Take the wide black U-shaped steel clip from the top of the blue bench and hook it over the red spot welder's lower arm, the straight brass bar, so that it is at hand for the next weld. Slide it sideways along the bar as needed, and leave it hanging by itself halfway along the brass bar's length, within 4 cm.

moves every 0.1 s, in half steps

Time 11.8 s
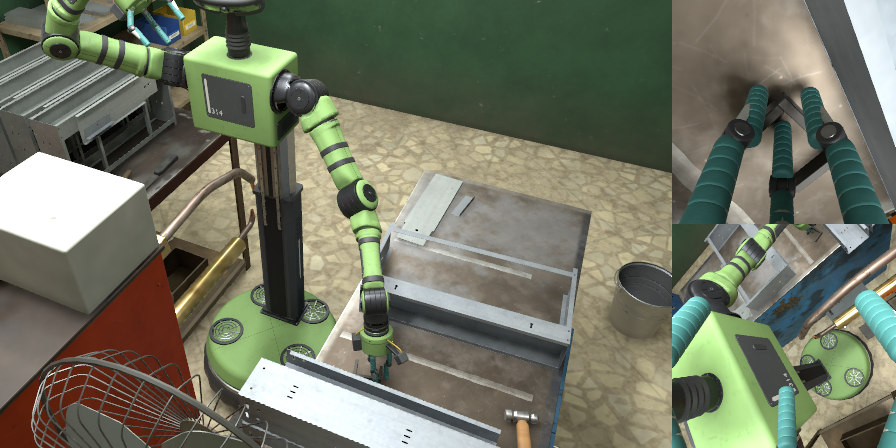C540 R405642586564566461444505417102e326659620 L534827483508596474457480412028e519741559

hold
L502500499500500500472
hold
hold
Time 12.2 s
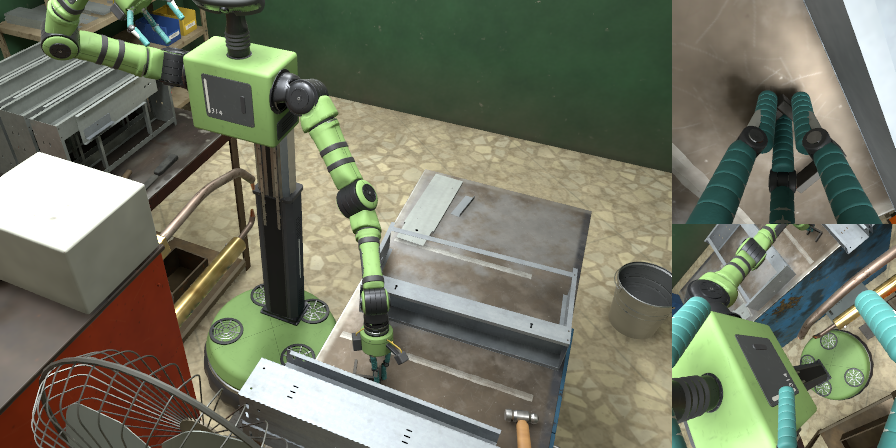C540 R405642586564566461444505417102e326659620 L534827482508596474457480412013e519741559

hold
L500494500
L499484498
L499470498
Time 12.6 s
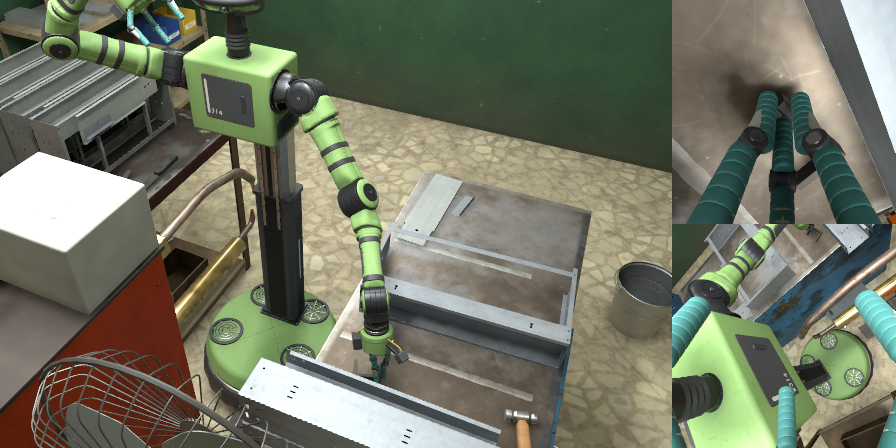C540 R405642586564566461444505417102e326659620 L534826482508596474457480412013e520741559

L500458500
L501460502
hold
L500484500
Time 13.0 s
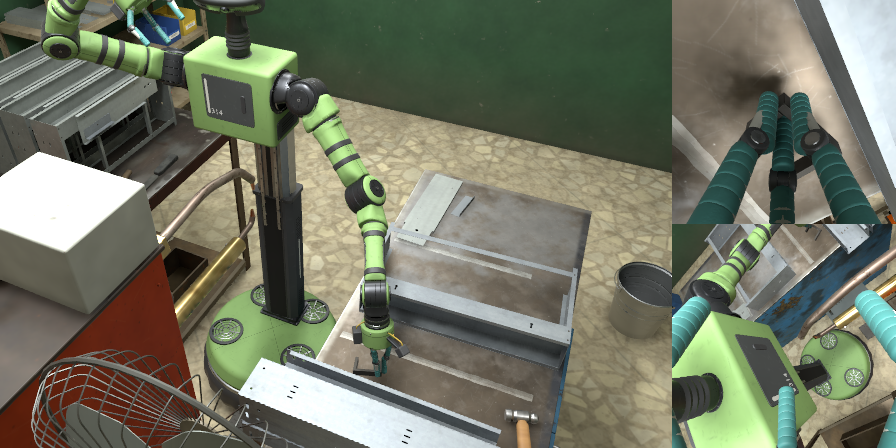C540 R405642586564566461444505417102e326659620 L535820482508596474457480412012e524740562

hold
hold
hold
L491478502491502504500
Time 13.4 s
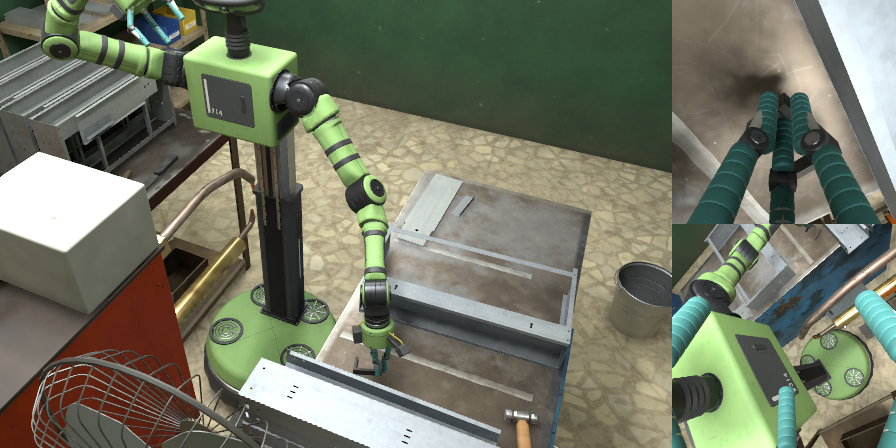C540 R405642586564566461444505417102e326659620 L535820482508596474457480412012e525740563

L480456507483506510500
L462438516476508515500
L443432528475508517500
L418432537475508517500
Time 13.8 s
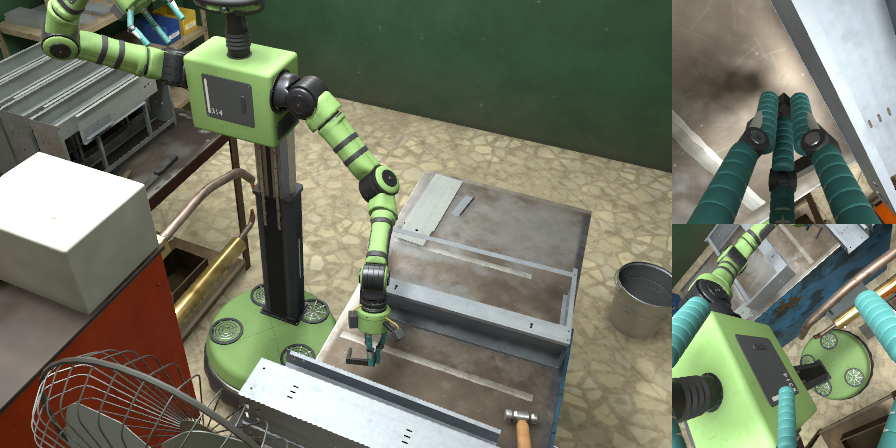C540 R405642586564566461444505417102e326659620 L529810485501592461456466417012e534739572

L398436544478510517500
L380440551478510517500e528508574
L365442554478510517500e512520572
L358446557476508518500e495532566
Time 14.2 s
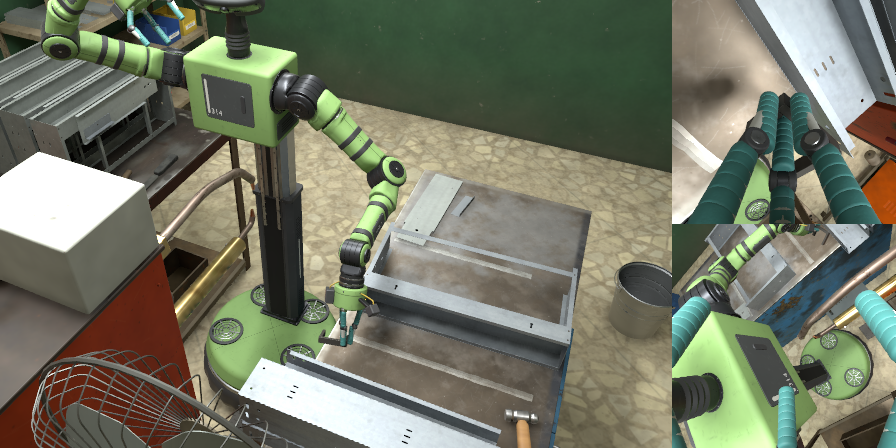C540 R405642586564566461444505417102e326659620 L509801493491586450455452425012e540739584

L353444558475508517500e483538560
L351446558478508517500e472544556
L349446559478510517500e460550550
L348446558478510517500
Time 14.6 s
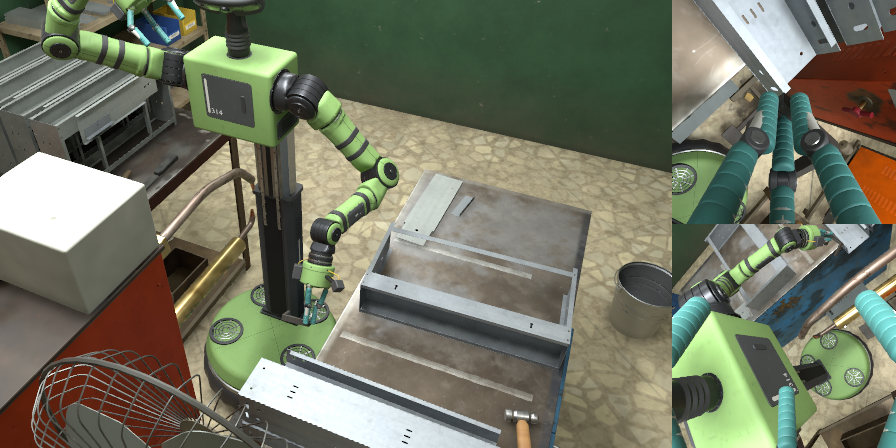C540 R405642586564566461444505417102e326659620 L485792502481578440457439434012e536746594

L349446559478508517500
L349444559476508518500
L350444561476508518500e423554548
L352446562476510518500e415552550
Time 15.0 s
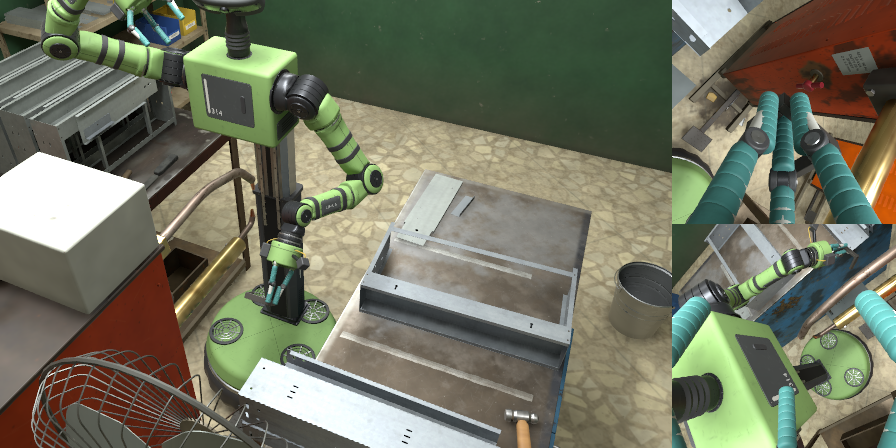C540 R405642586564566461444505417102e326659620 L461784512471567432460427445012e526755601

L353450564476510518500
L360456561478508517500
L368464557480508517500
L383476551482508516500
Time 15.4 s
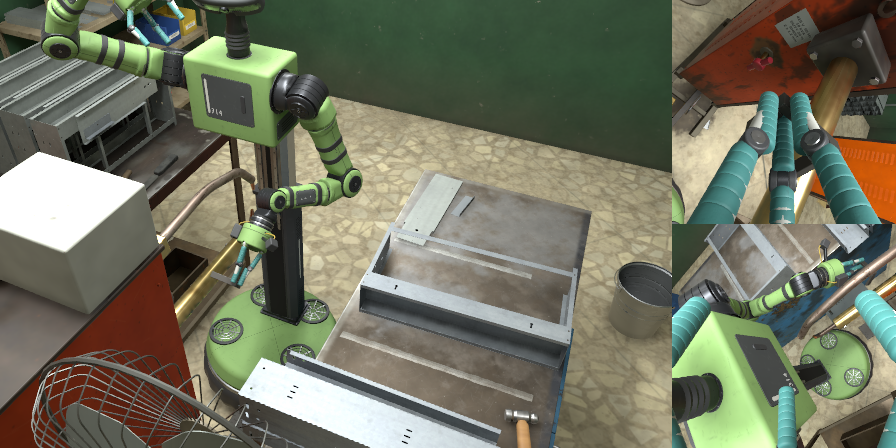C540 R405642586564566461444505417102e326659620 L439777522463556426465418456012e512762609

L398488544484508515500
L421506538486506511500
L442520529489504508500
L464520519492504506500
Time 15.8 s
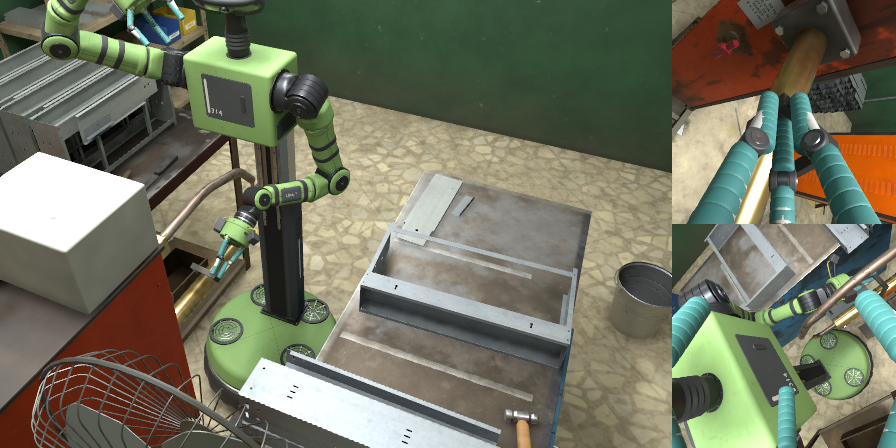C540 R405642586564566461444505417102e326659620 L426778527457547423469412463012e503764616

hold
hold
hold
hold
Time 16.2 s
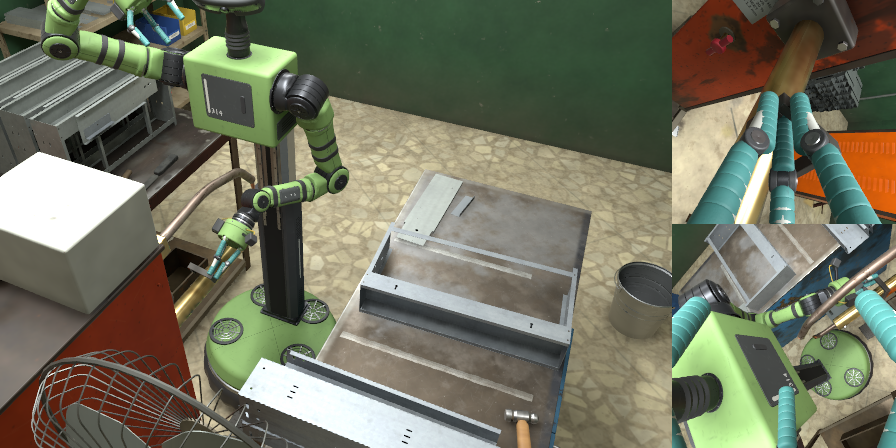C540 R405642586564566461444505417102e326659620 L425779528456546423469412465012e502764618

hold
L500502500
L500506500501498502500
L499510498
L498512501
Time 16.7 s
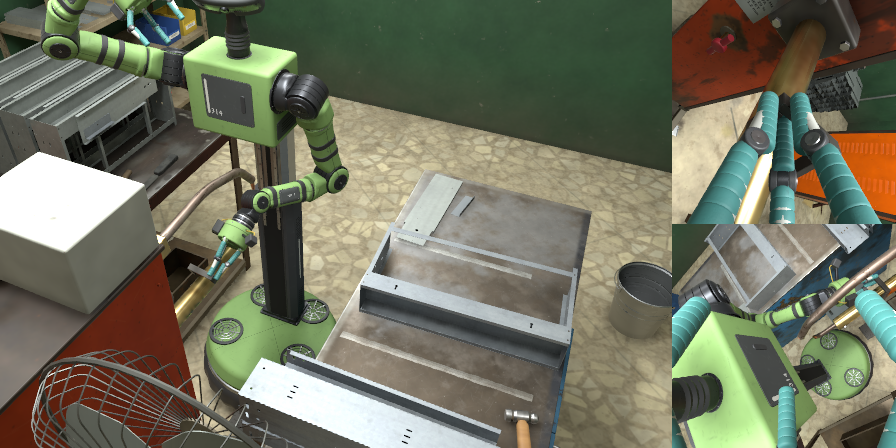C540 R405642586564566461444505417102e326659620 L425780528456546423470412464012e501764618

L498514501501500502500
L498514501
L498512501
L498514501
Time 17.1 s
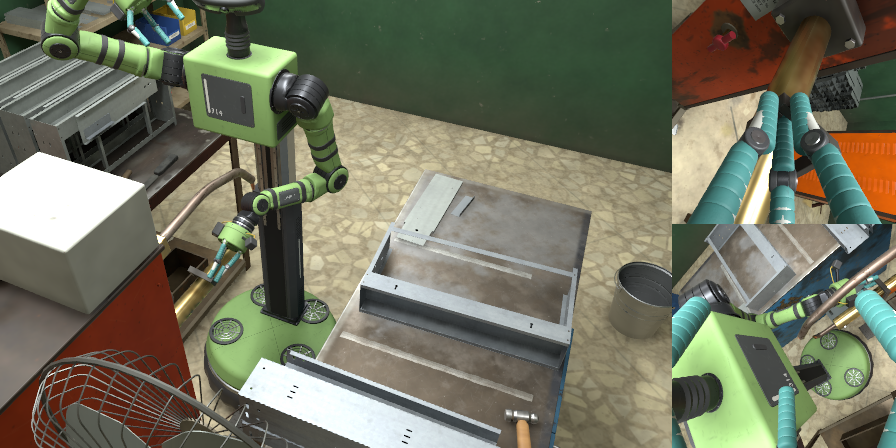C540 R405642586564566461444505417102e326659620 L424783528456546423470412464012e501764619

L498514501
L497514502
L497514502
L497514502
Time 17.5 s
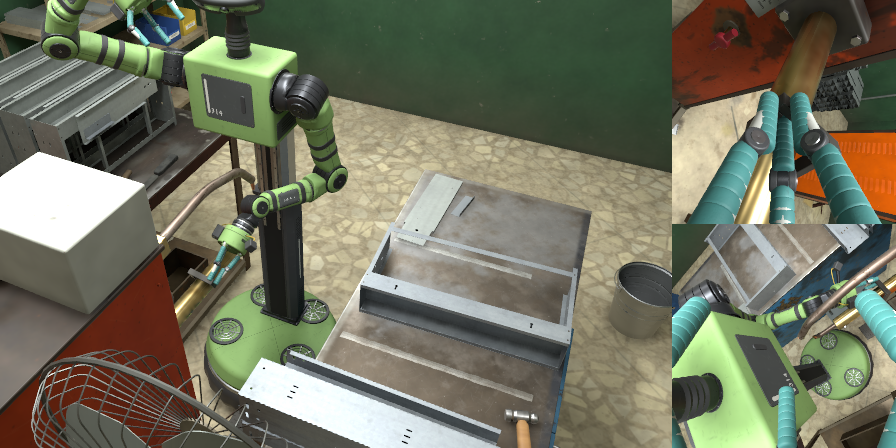C540 R405642586564566461444505417102e326659620 L424785528456546423470412464012e501764619

L498514501
L500512500
L500512500
L500510500
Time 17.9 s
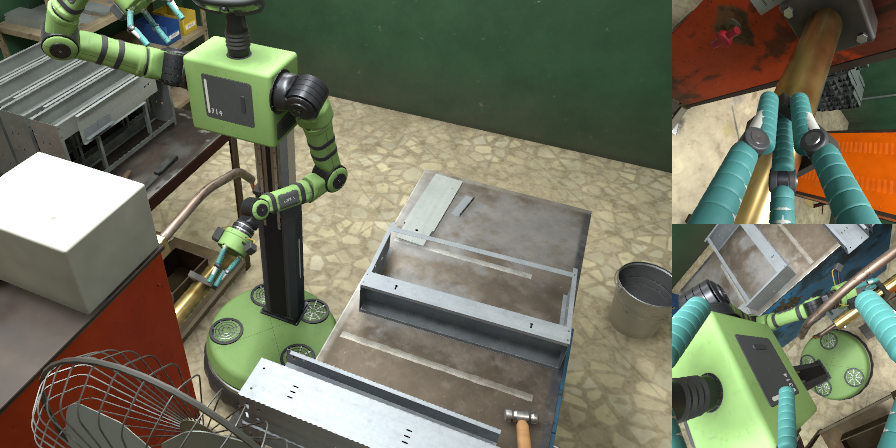C540 R405642586564566461444505417102e326659620 L424787528456546423470412464012e500764620

L500512500
L500512500
L498512501
L500500500
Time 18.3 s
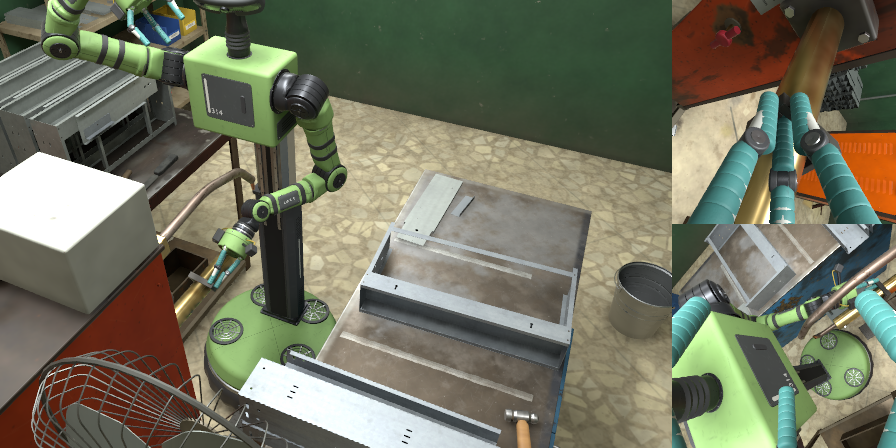C540 R405642586564566461444505417102e326659620 L424788528455545423471411465012e500764620

hold
L500498500
hold
hold
hold
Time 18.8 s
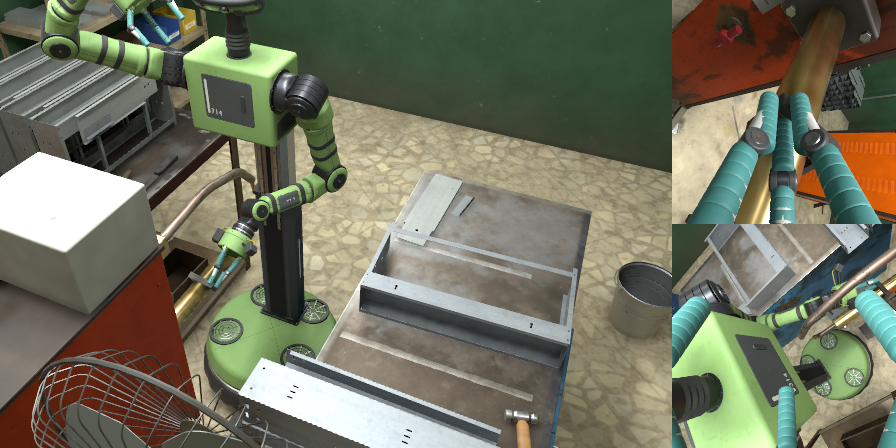C540 R405642586564566461444505417102e326659620 L424788528456546423470412464012e500764620

L500500500500500500510
hold
hold
hold
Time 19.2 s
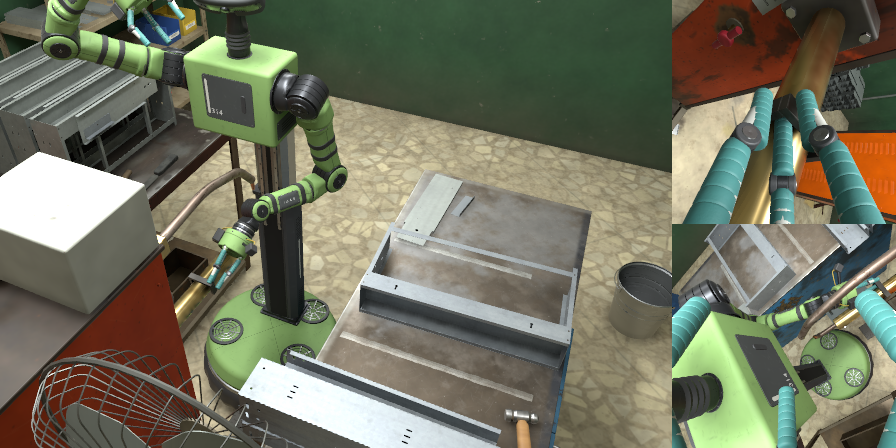C540 R405642586564566461444505417102e326659620 L424788528456546423470412464021e500764620

L498502501
L500502507
L504500512
L507500520
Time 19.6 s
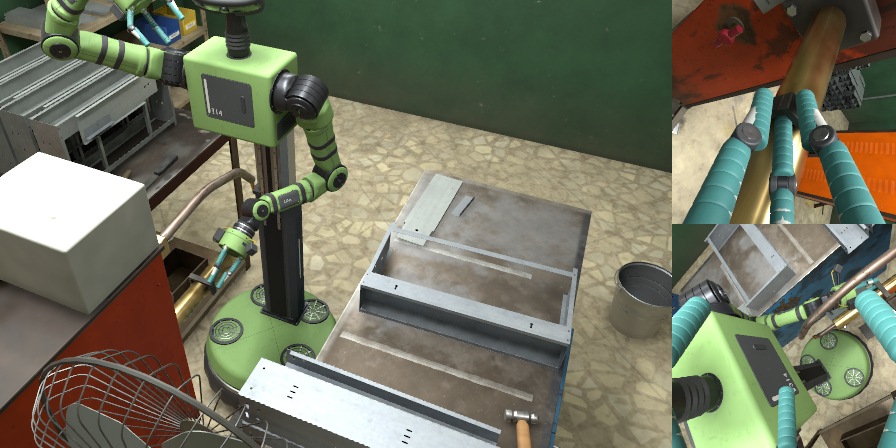C540 R405642586564566461444505417102e326659620 L424788529456546423470412464021e501764621

L511500524
L512500529
L511500527
L507500520
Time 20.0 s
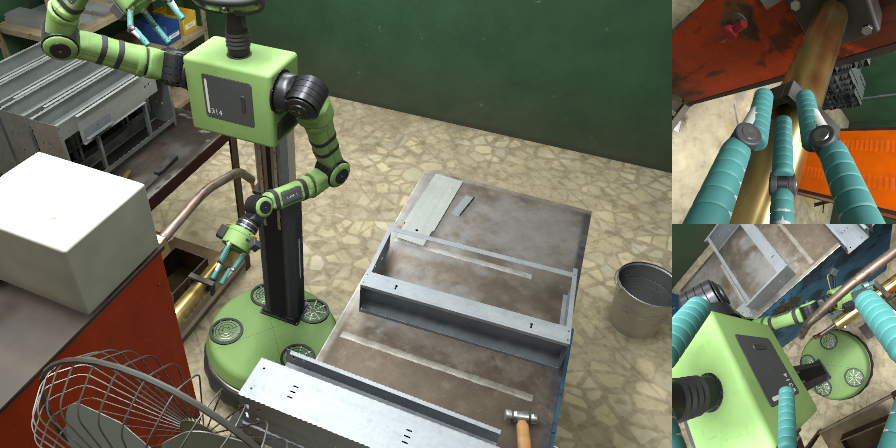C540 R405642586564566461444505417102e326659620 L426788533456546423470412464021e502763624

hold
hold
hold
hold
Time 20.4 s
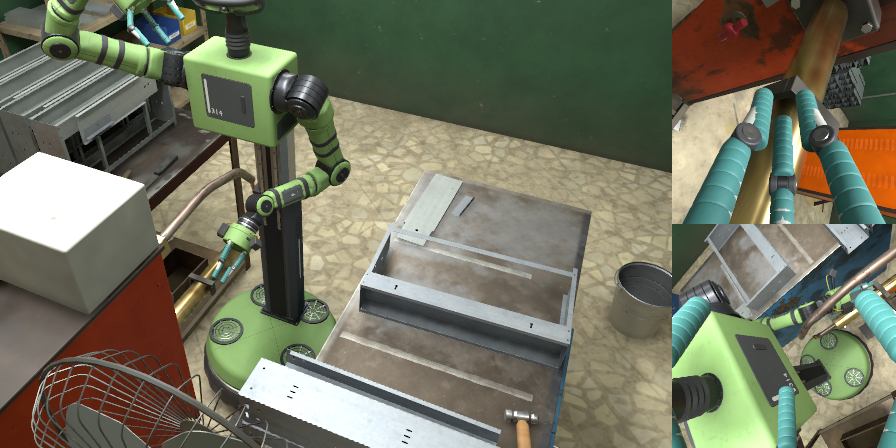C540 R405642586564566461444505417102e326659620 L426788534456546423470411464021e503762626

hold
hold
L515496494
L535492486
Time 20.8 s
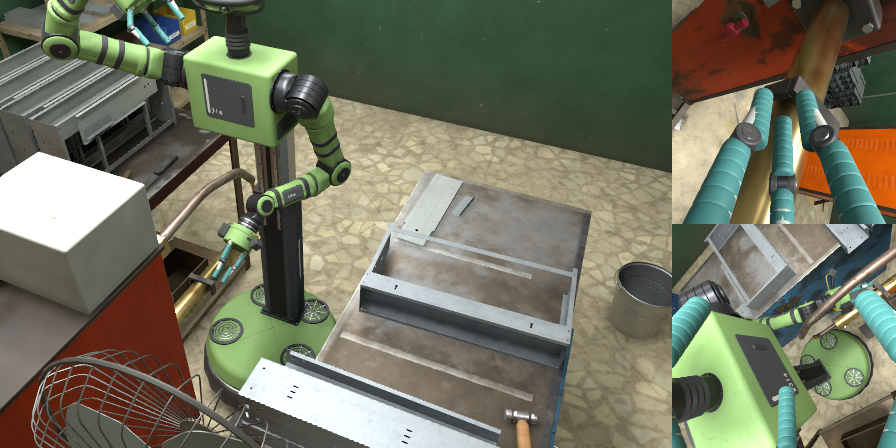C540 R405642586564566461444505417102e326659620 L427788534456546423470412464021e503762625

L564484472
L585478463500500500540
L602472453500500500540
L607470452500500500540
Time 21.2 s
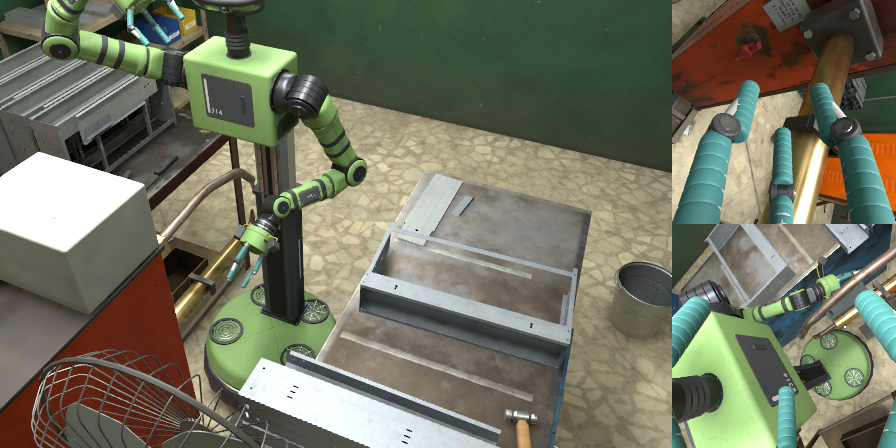C540 R405642586564566461444505417102e326659620 L441785528456546423470412464055e515759620

L595472456500500500540
L576476465500500500537
L549484478
L524492489
